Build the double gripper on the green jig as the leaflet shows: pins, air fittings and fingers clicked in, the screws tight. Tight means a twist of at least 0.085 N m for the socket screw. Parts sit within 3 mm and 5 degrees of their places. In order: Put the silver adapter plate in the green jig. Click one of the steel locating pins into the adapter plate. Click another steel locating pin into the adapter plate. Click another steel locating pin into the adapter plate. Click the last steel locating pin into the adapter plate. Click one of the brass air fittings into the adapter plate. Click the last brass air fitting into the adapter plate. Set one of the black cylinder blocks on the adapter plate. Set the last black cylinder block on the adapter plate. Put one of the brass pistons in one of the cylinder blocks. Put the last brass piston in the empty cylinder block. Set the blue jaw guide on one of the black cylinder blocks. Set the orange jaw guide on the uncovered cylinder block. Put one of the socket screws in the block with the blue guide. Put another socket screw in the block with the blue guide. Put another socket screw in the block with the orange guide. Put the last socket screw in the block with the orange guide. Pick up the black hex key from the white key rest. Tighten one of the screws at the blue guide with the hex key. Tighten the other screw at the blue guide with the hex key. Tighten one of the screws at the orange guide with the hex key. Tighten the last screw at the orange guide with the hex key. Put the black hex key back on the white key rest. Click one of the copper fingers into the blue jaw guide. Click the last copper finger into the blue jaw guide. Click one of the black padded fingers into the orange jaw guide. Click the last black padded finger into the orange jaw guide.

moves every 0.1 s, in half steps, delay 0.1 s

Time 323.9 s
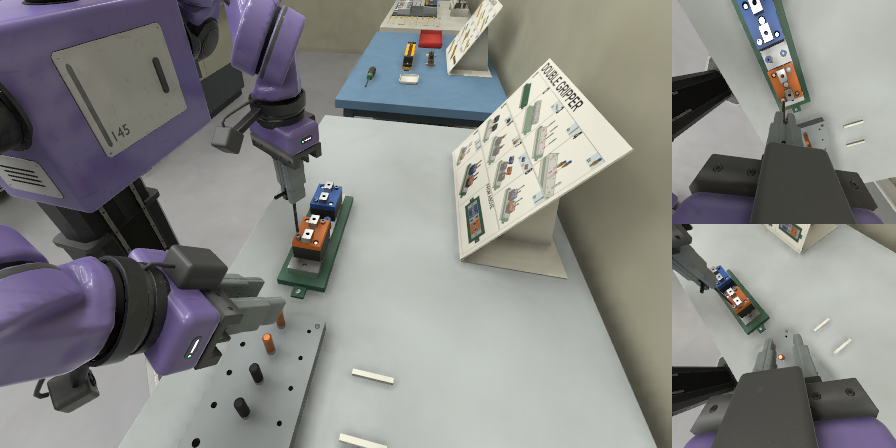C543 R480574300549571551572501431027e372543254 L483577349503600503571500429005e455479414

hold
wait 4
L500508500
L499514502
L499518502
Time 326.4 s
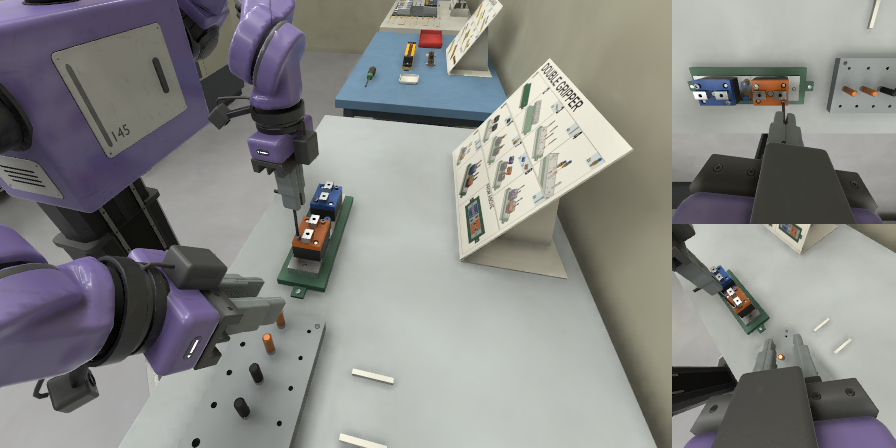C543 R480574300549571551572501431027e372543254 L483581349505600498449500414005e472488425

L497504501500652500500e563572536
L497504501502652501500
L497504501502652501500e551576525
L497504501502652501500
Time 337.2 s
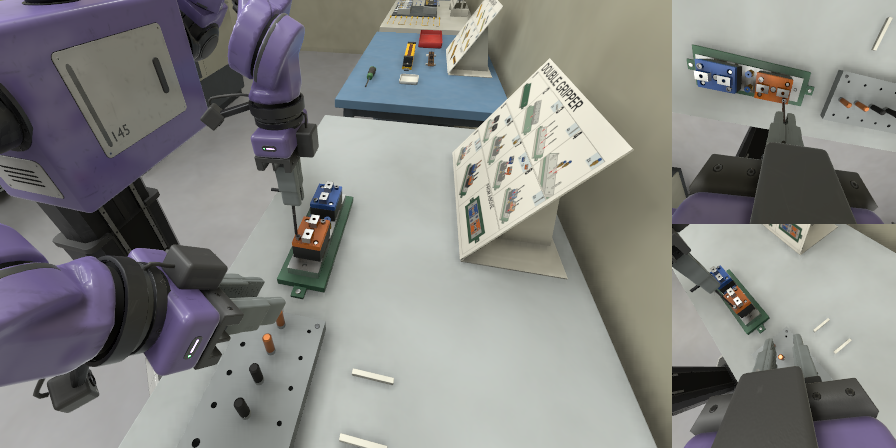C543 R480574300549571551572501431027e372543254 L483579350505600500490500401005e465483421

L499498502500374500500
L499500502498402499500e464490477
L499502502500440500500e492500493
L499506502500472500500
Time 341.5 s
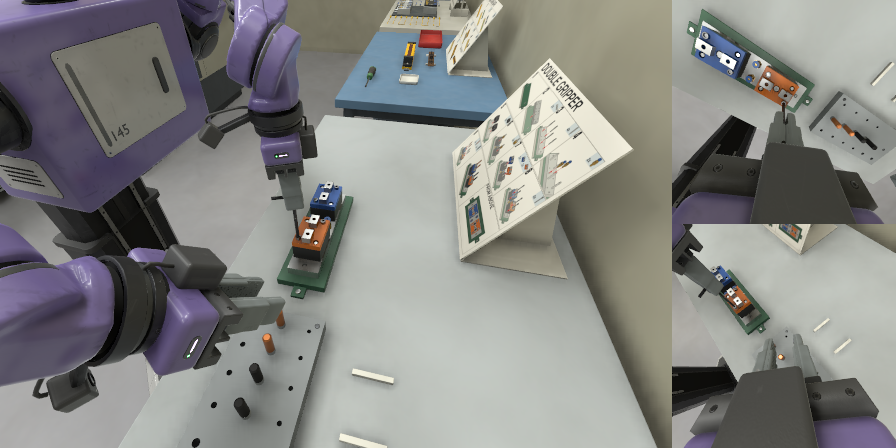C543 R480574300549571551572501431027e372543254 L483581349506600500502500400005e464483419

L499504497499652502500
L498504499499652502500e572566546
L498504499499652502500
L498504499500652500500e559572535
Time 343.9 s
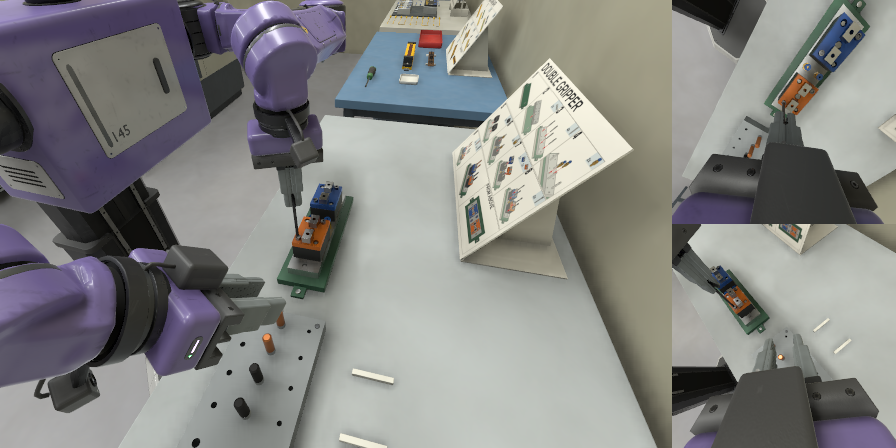C543 R480574300549571551572501431027e372543254 L482580350499600506597500523005e493534430

L499498497500378500500
L499500497500360500500e496446516
L498500499500352500500e494446515
L498500499500350500500
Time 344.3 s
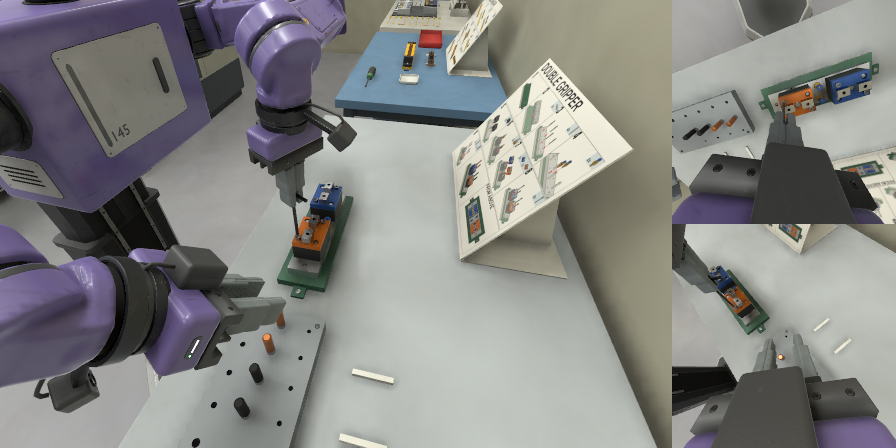C543 R481574300549571551572501431027e372543254 L482579350496600504560500580005e493527431

L499498497500350500500e490446513
L500498496500350500500
L501498496500350500500e486446509
L503500497500348500500
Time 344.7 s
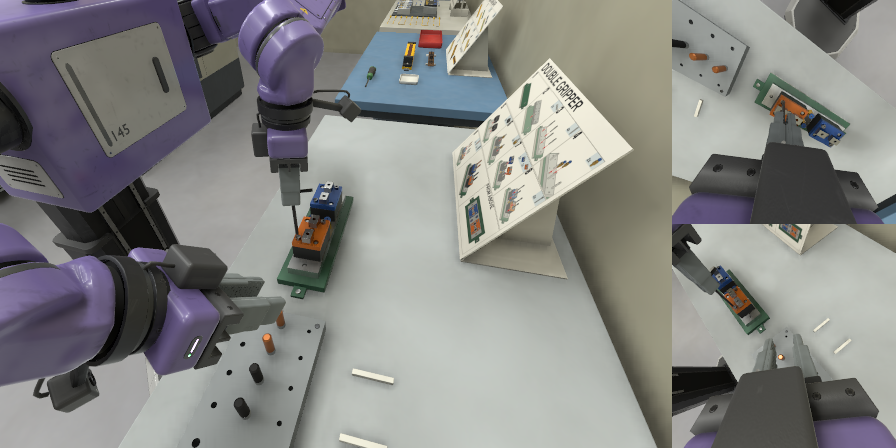C543 R480574300549571551572501431027e372543254 L482579349495600499475500597005e491518433

L503500499500348500500e477440504
L503500499500350500500
L503498499500350500500e466434493
L503498499500350500500
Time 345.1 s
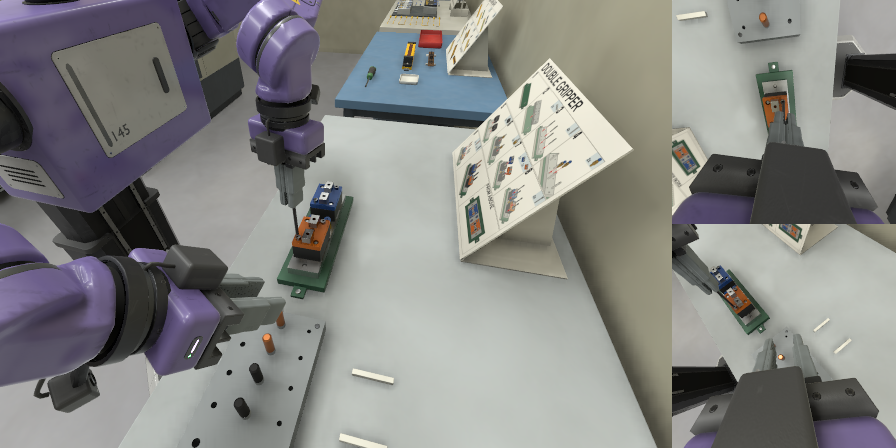C543 R480574300549571551572501431027e372543254 L482579349498600495409500541005e487507433

L504498501500350500500e455432482
L502500501500350500500
L504500501498348499500e445436471
L504498501498348499500
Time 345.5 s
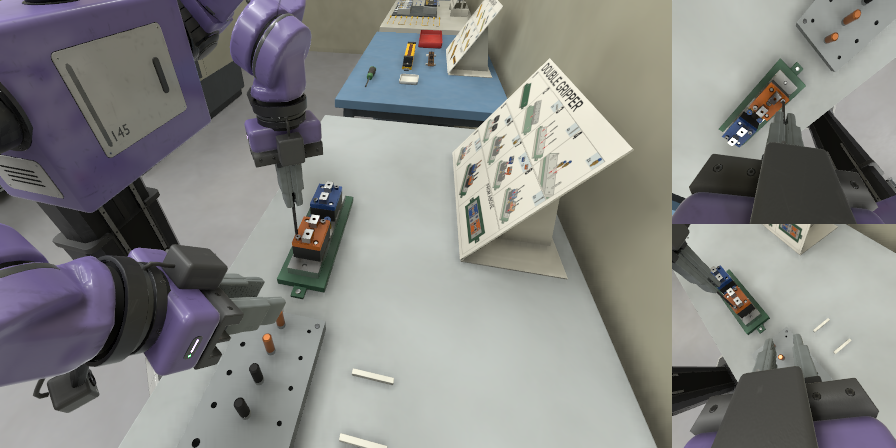C543 R480574300549571551572501431027e372543254 L482579349503600495410500455005e480495430

L503498503500350500500e436446461
L503498503500350500500
L500500504500350500500e430458455
L500500504500348500500
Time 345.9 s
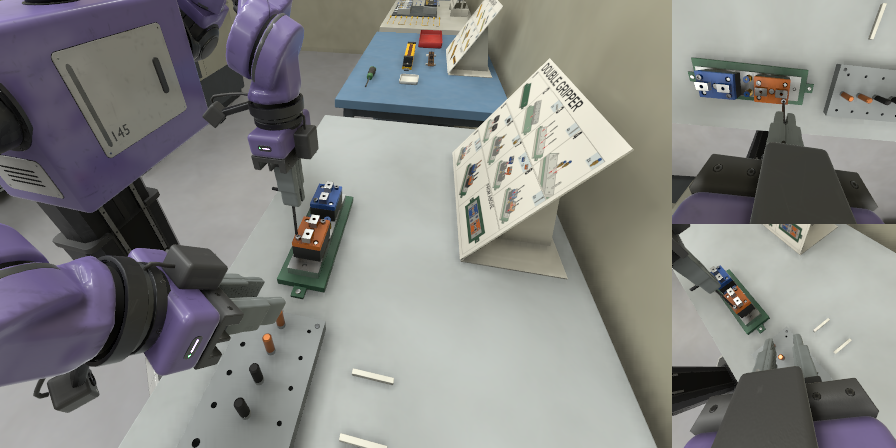C543 R480574300549571551572501431027e372543254 L483579349506600499479500402005e469485423

L500500504500354500500
L501498503498374499500e443480460
L499498502498402499500
L499502502500440500500
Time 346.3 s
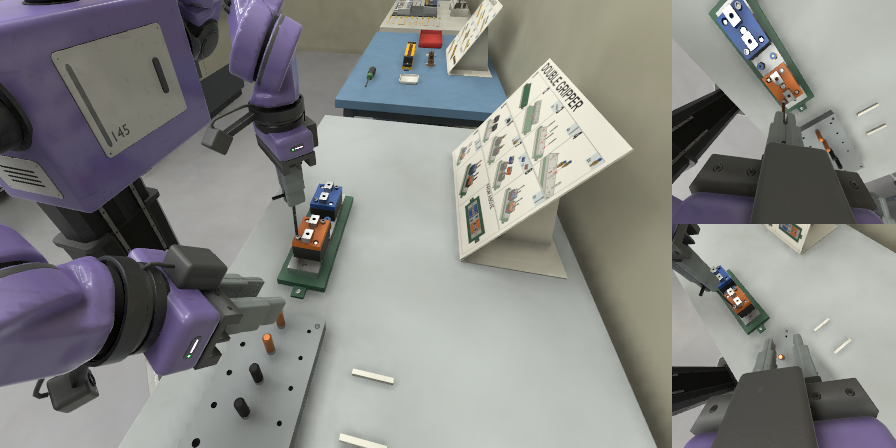C543 R480574300549571551572501431027e372543254 L483579350505600503557500418005e457480415

L499506502
L500508500
L500508500
L500506500
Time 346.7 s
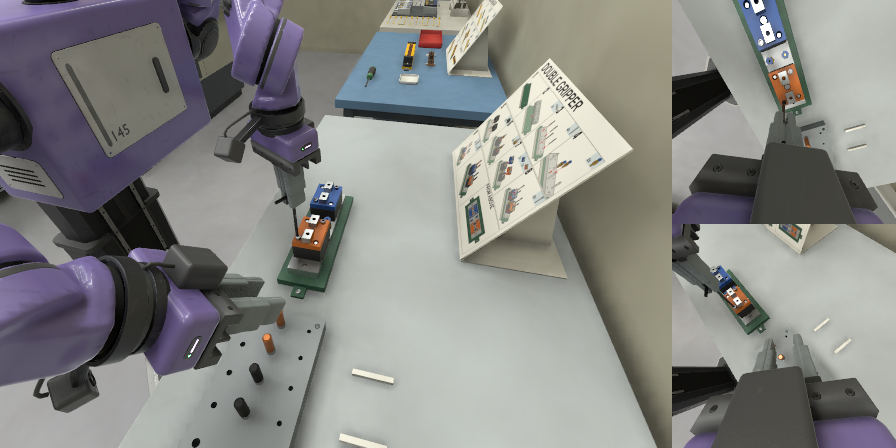C543 R480574300549571551572501431027e372543254 L483580350504600504571500430005e454479413

L499508502
L499508502e509504504
L499510502e514506503
L500510500500500500500e514506503
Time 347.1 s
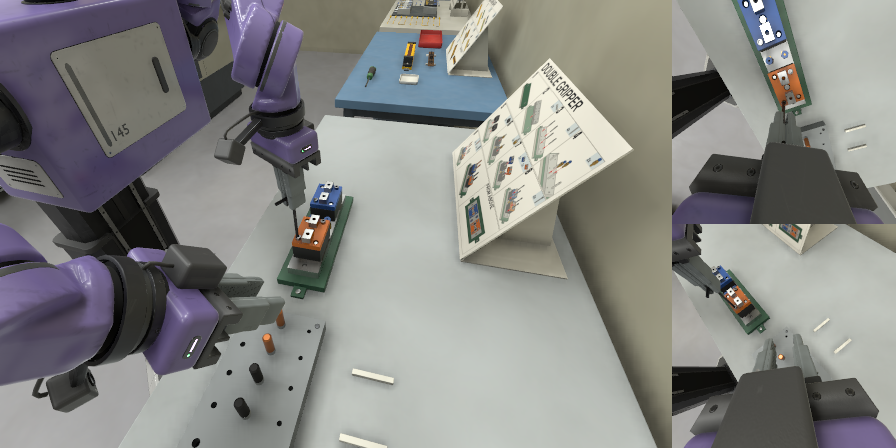C543 R480574300549571551572501431027e372543254 L483581350504600504571500430005e454480413

hold
hold
hold
L499500502
L499492502
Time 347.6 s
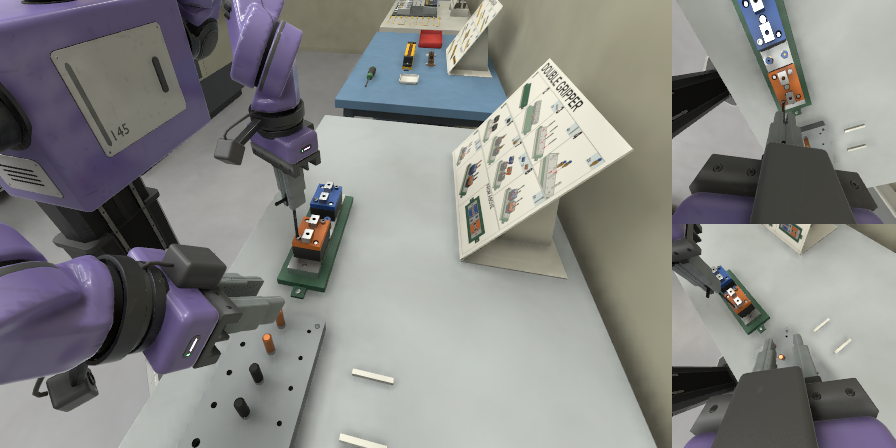C543 R480574300549571551572501431027e372543254 L483581350505600504571499430005e456480413

L499484502
L502478501
hold
L500492500
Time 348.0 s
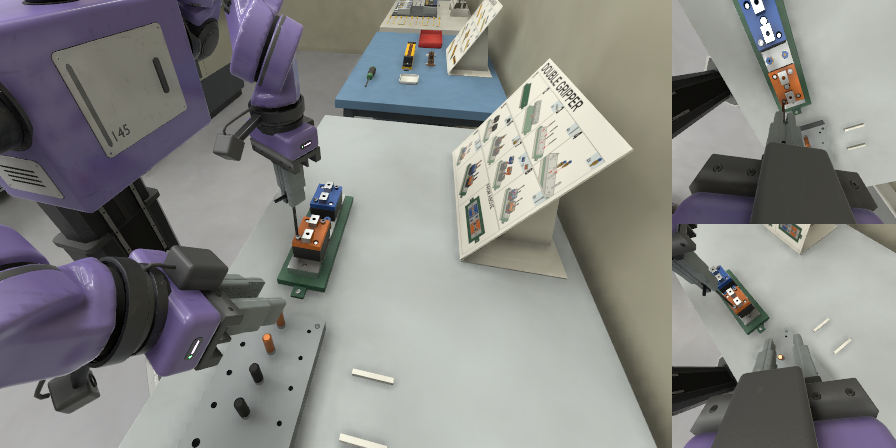C543 R480574300549571551572501431027e372543254 L483578350504600504571500430005e455479415

hold
hold
hold
hold
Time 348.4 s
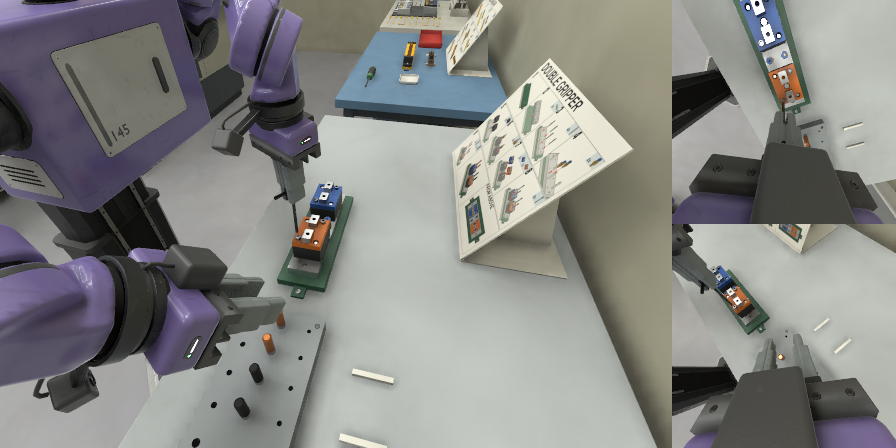C543 R481574300549571551572501431027e372543254 L483578350504600504571500430005e455479415

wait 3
L500506500
L500514500
L500518500503500499500
L502516501
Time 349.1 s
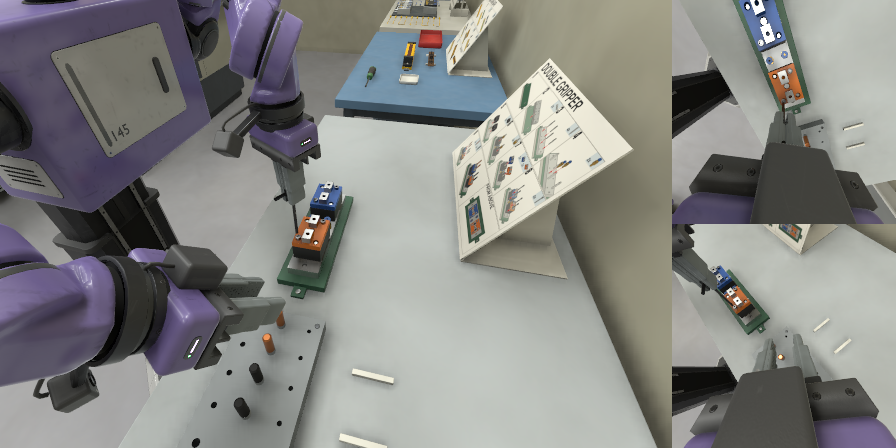C543 R480574300549571551572501431027e372543254 L483579350504600504571500430005e455479414

L500512500
L500510500
hold
hold
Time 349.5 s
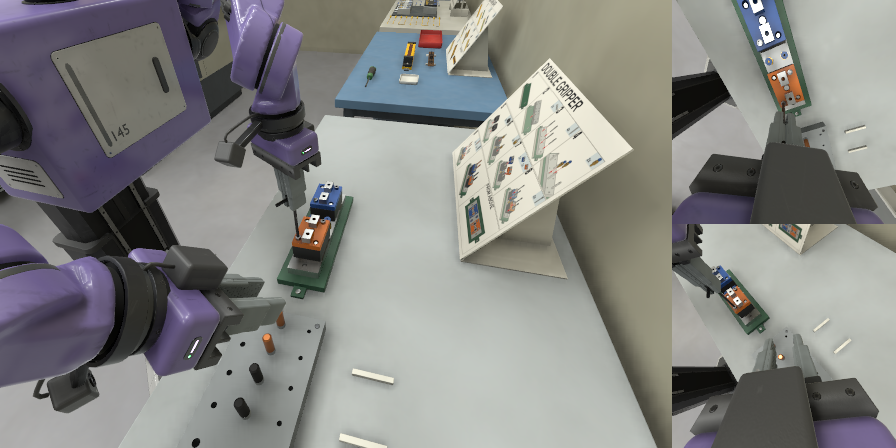C543 R480574300549571551572501431027e372543254 L483581350505600505571500430005e455480412

hold
L499502502500524500500
L499502502500554500500
L499504502499594502500e546514536
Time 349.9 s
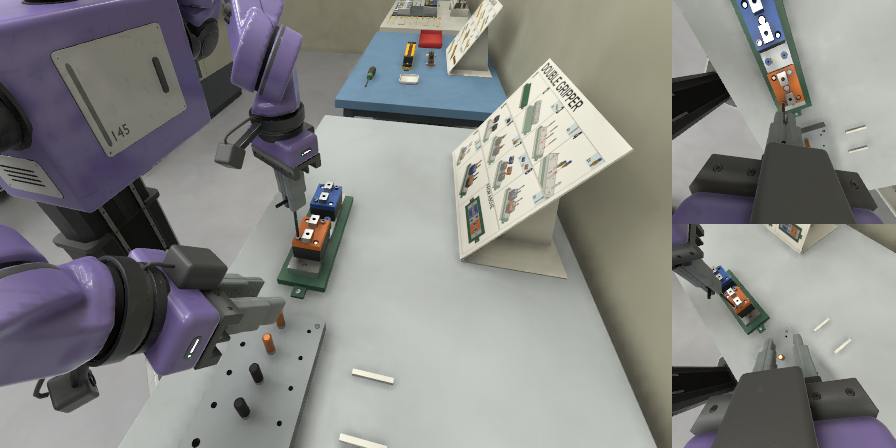C543 R480574300549571551572501431027e372543254 L483582350505600505569500428005e455480413

L500504500499622502500
L500504500501640503500e574532551
L501504498501648503500
L499504497501652503500e581550552
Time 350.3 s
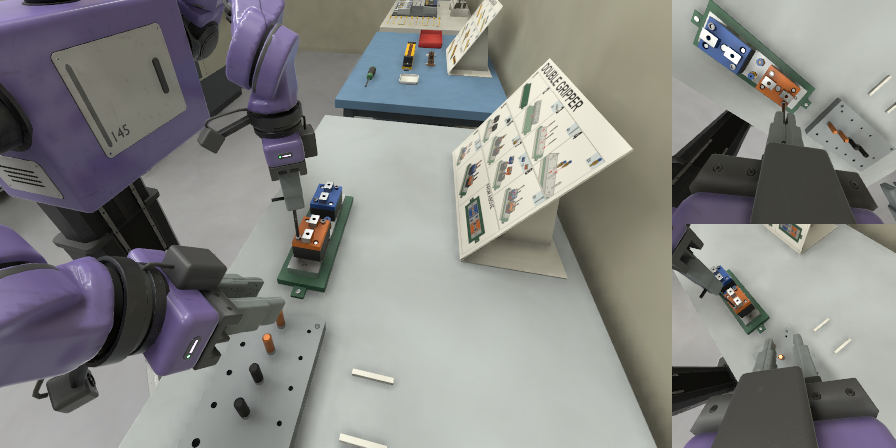C543 R480574300549571551572501431027e372543254 L483582349507600500502500400005e467484421

L499504497501652503500
L498504499501652503500e574564547
L498504499499650502500
L496504500499650502500e561574537
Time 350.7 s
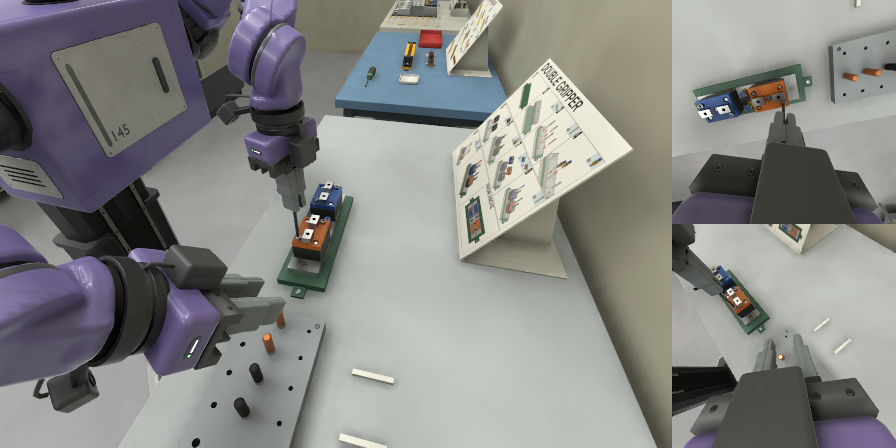C543 R480574300549571551572501431027e372543254 L483582349505600496431500428005e476491427

L496504500500650500500
L496504500500652500500e549578524
L496504500500652500500
L497504503499652502500e537576510
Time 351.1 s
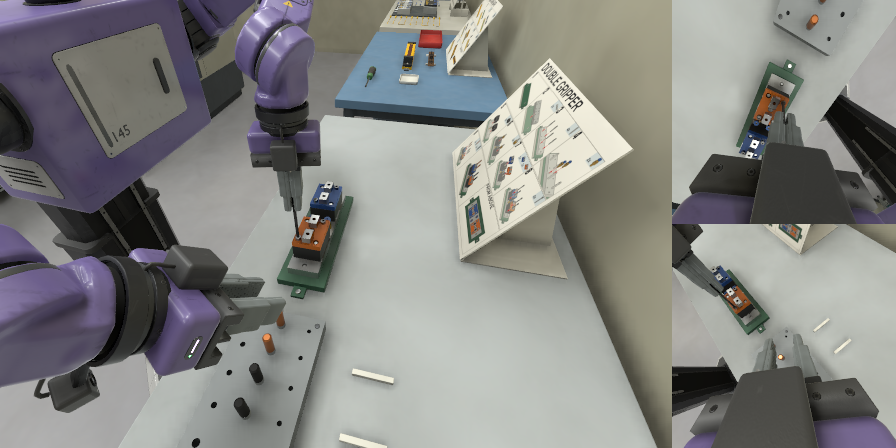C543 R481574300549571551572501431027e372543254 L482582349500600494400500508005e485503433

L497504503499652502500
L497504503499652502500e525570501
L497504503499652502500e521568496
L497504503501650503500
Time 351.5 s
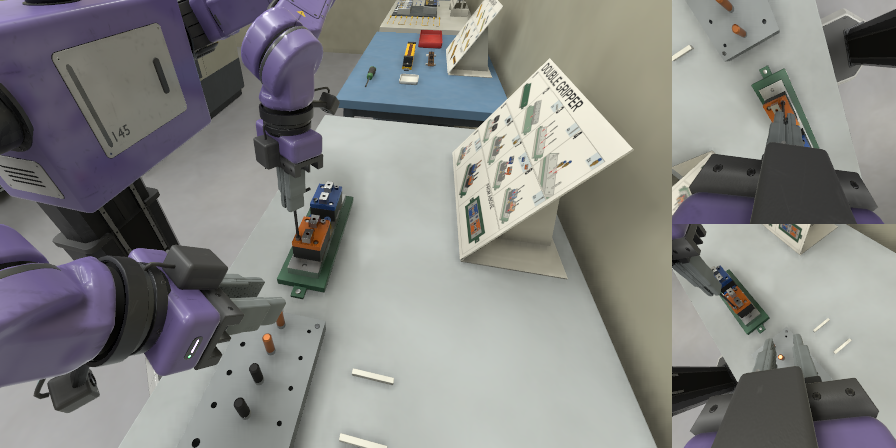C543 R481574300549571551572501431027e372543254 L482582349496600497444500583005e490514434

L497504503501650503500e513564488
L497504503501652503500
L499504504501652503500e509564488
L499504504501652503500
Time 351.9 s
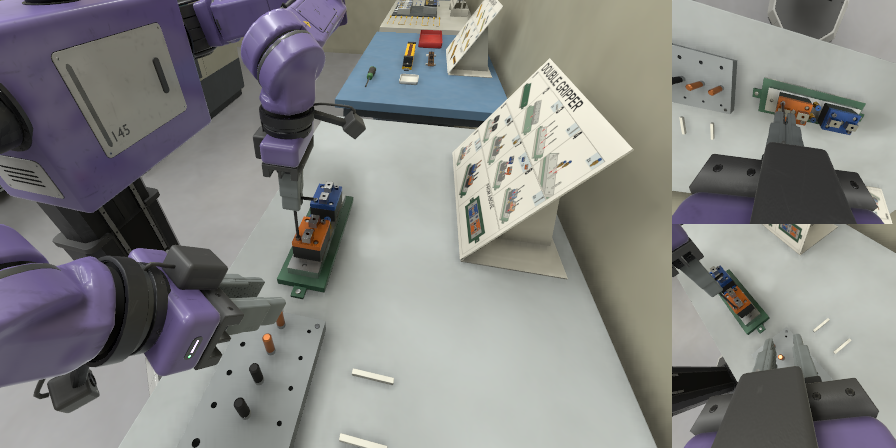C543 R481574300549571551572501431027e372543254 L482582350495600503540499592005e493526431

L500504504501648503500e503560486
L500504504501626503500
L501502503501600503500
L499492502499560502500
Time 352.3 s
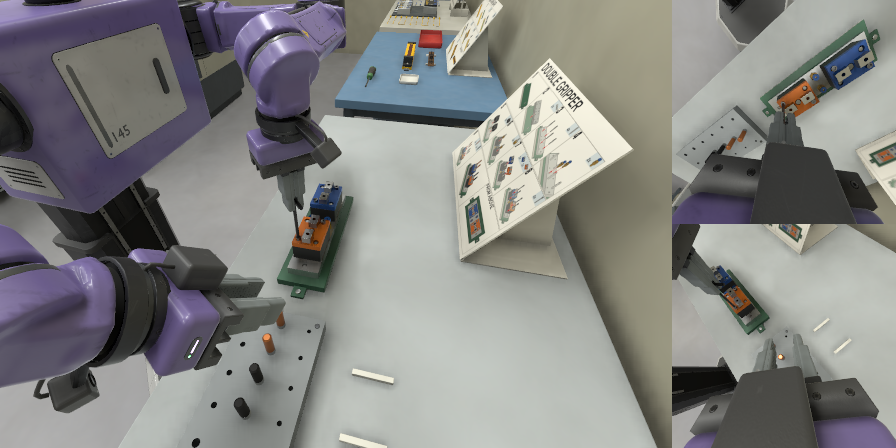C543 R480574300549571551572501431027e372543254 L482582350498600506591499541005e493533430

L499484502499526502500
L497482501500484500500
L497488501500450500500e499476502
L496496499500410500500e499466504
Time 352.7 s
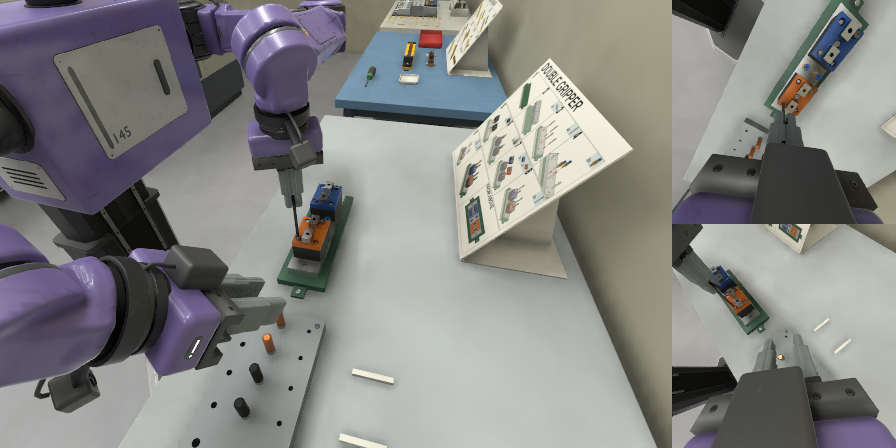C543 R481574300549571551572501431027e372543254 L482580350499600506598500519005e493534430

L498498499500378500500
L498500499500358500500e496448511
L499498497500352500500
L499498497500350500500e492450514
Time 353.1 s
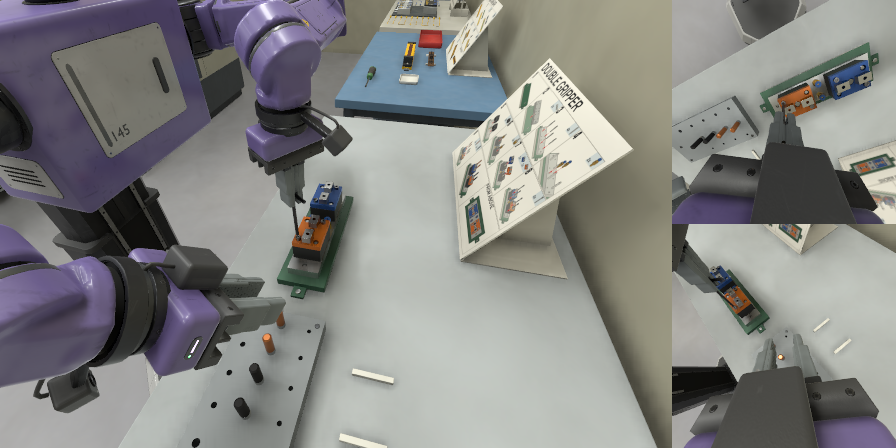C543 R481574300549571551572501431027e372543254 L482580350496600505568499573005e493526431

L499498497500350500500
L499500497500350500500e488448513
L501500496500350500500
L501500496500350500500e481442505
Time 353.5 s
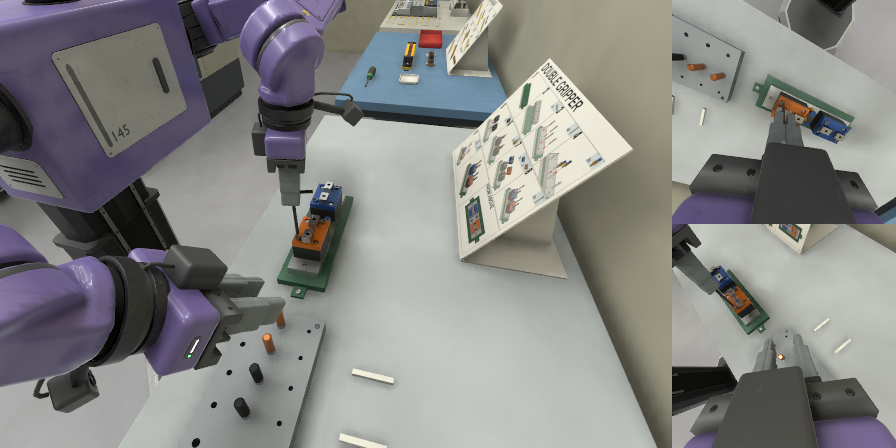C543 R480574300549571551572501431027e372543254 L481580349494600499475499597005e491515433

L503498497500350500500
L503498499500350500500e472436500
L503498499500348500500
L503498499500348500500e461434489
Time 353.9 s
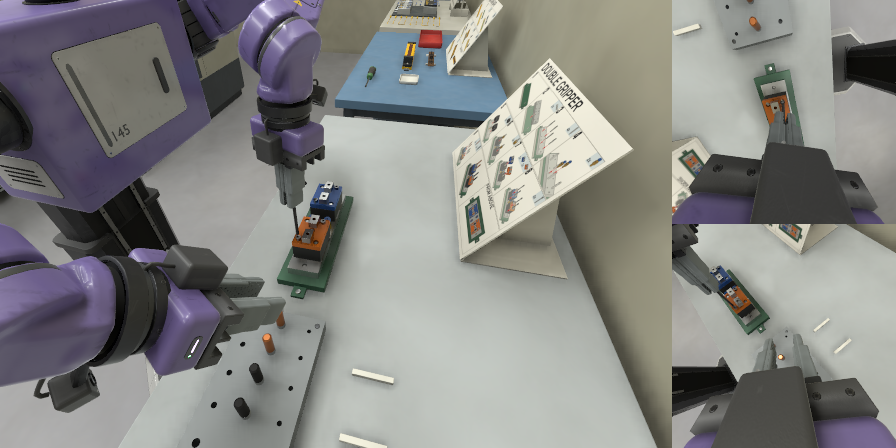C543 R480574300549571551572501431027e372543254 L482580349497600495414500552005e487507434

L504498501500350500500
L504500501500350500500
L504500501500350500500e442434468
L504498501500348500500
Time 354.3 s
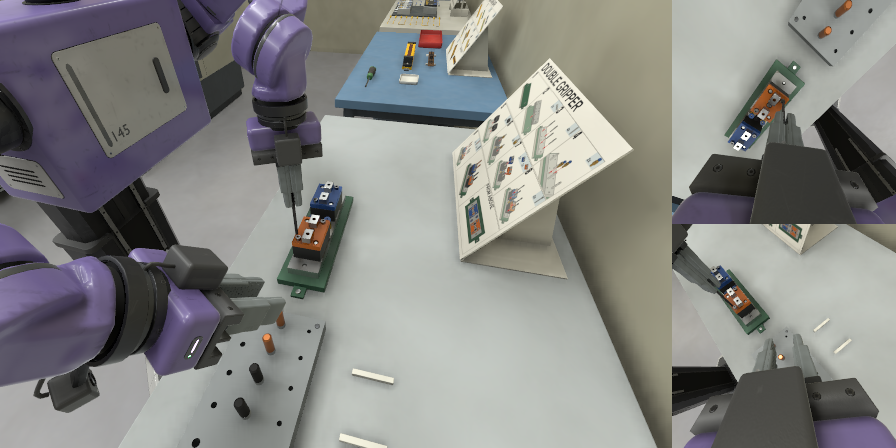C543 R481574300549571551572501431027e372543254 L482580349503600495411500455005e477492429

L503498503500348500500e435446459
L503498503500350500500
L502500505501350498500
L500500504501350498500e427466451
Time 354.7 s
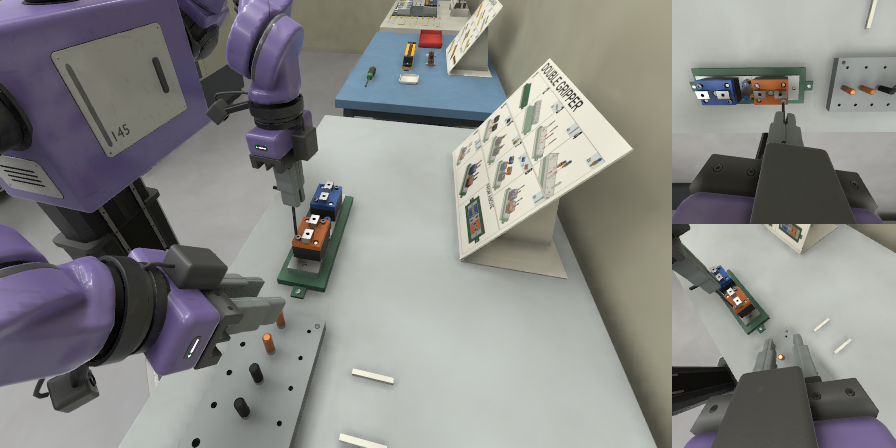C543 R480574300549571551572501431027e372543254 L483580349505600498468500405005e468485423

L500498504501354498500
L499498502498374499500e448484464
L499500502498402499500e474494479
L499504502500440500500
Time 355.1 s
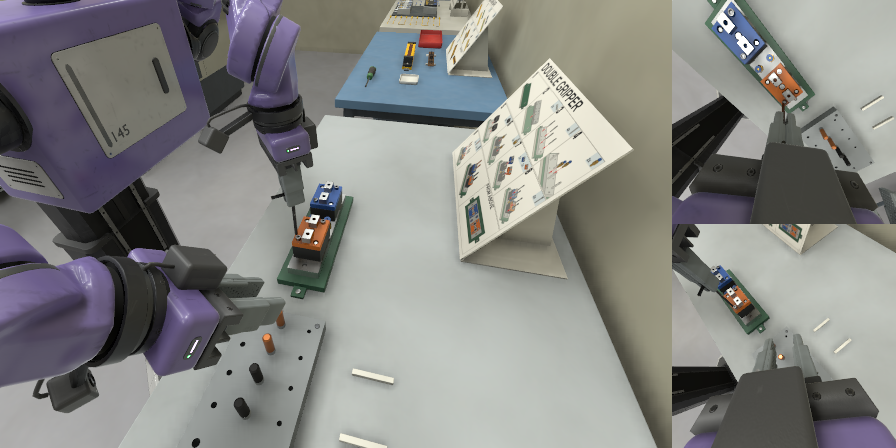C543 R480574300549571551572501431027e372543254 L483579350506600504550500414005e456480415

L499506502
L501506503
L500506500
L500508500
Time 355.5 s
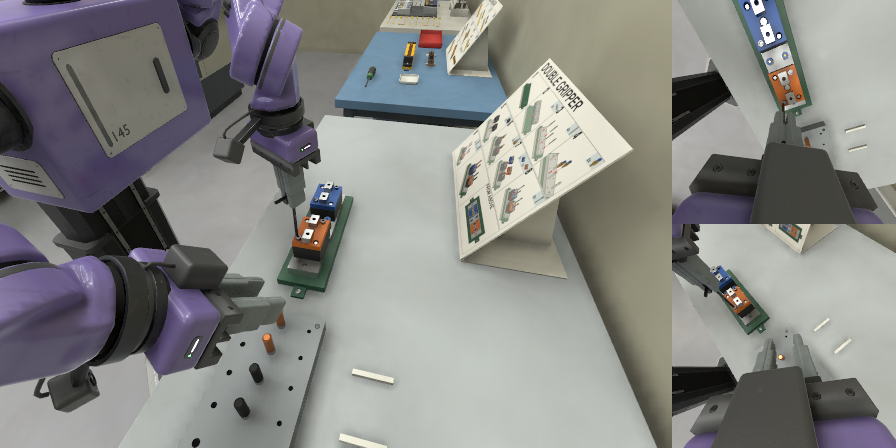C543 R481574300549571551572501431027e372543254 L483580350504600505571500430005e455480413

L500508500
L500508500
L500510500
hold
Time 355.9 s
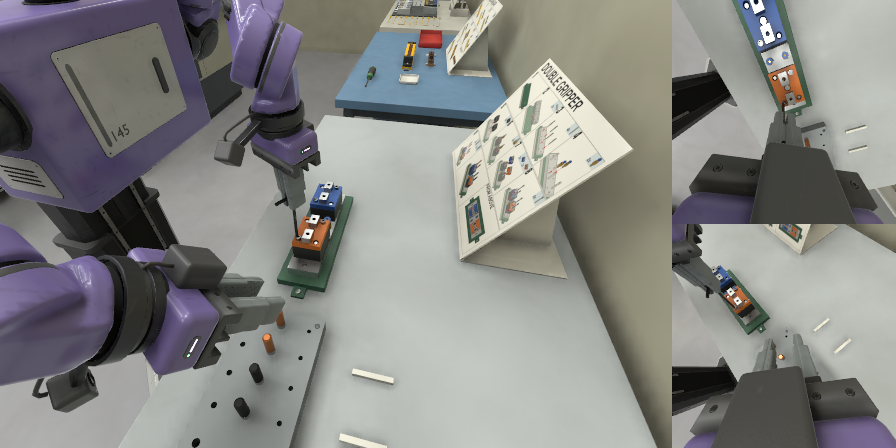C543 R480574300549571551572501431027e372543254 L483581350505600505571500430005e456480413

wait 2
L499502502
L499492502
L499484502e502494512
L500478500
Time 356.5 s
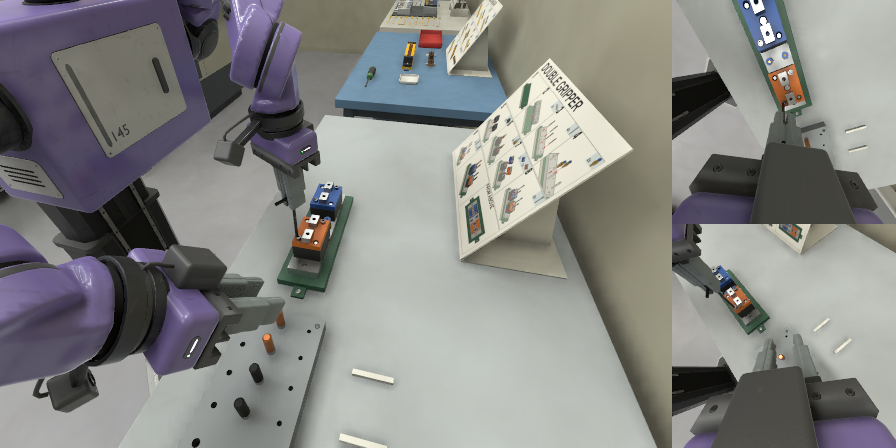C543 R480574300549571551572501431027e372543254 L483581350505600505571500430005e455480413

hold
L500492500
hold
hold
